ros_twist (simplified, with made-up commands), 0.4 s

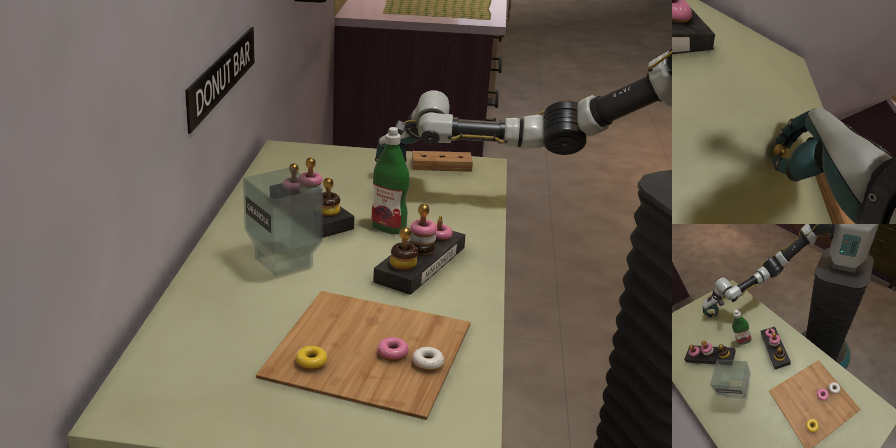R 493 -664 25, 1 -2 -100, 53 -85 2, 17, tips 15 32 124, 24 64 125, 7 64 125, -10 40 63, -21 39 57. Base. Camera 1187 1349 935, -24 -86 -45, -97 26 1

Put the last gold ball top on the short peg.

twist: {linear: {x: -0.083, y: 0.121, z: 0.067}, angular: {x: -0.01, y: 0.00, z: 0.16}}
gripper: {position: 0.001}
thumb: {thumb_x: 0.002, thumb_y: 0.007, thumb_z: -0.001}
index: {index_x: -0.001, index_y: -0.004, index_z: -0.001}
middle: {middle_x: -0.001, middle_y: -0.003, middle_z: 0.000}
ring: {ring_x: 0.000, ring_y: 0.000, ring_z: -0.008}
little: {little_x: 0.000, little_y: 0.002, little_z: -0.007}
cmd_vel: {linear: {x: 0.000, y: 0.000}, angular: {z: 0.000}}
